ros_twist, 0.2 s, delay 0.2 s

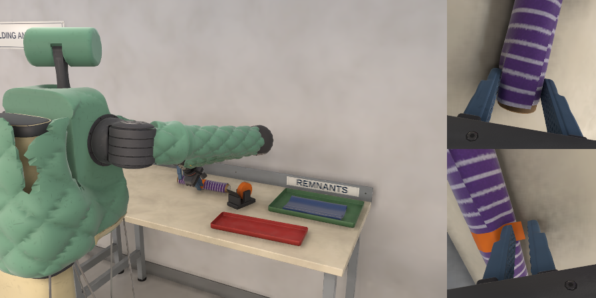R 860 34 24, 57 0 -82, -82 -1 -57, 16. L 906 170 30, -39 -35 -85, -91 -1 42, 44. Base. Camera -793 -1036 799, 84 47 -28, 49 -87 -1

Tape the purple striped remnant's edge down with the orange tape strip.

right_twist: {linear: {x: -0.025, y: -0.001, z: 0.026}, angular: {x: -0.01, y: 0.27, z: -0.01}}
right_gripper: {position: 0.016}
left_twist: {linear: {x: 0.000, y: 0.000, z: 0.000}, angular: {x: 0.00, y: 0.00, z: 0.00}}
left_gripper: {position: 0.041}
cmd_vel: {linear: {x: 0.000, y: 0.000}, angular: {z: 0.00}}
